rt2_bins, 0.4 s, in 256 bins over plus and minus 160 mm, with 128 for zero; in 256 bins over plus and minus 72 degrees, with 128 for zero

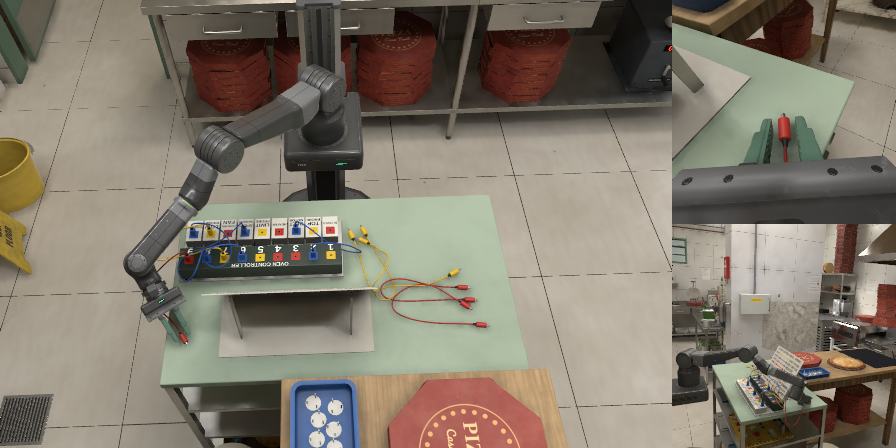R 762 -400 23, 68 46 -57, 56 -83 0, 25. Base. Camera 1490 17 1536, -58 1 -81, 3 100 -1

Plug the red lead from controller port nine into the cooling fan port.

0 128 128 123 128 128 128 196 128 128 128
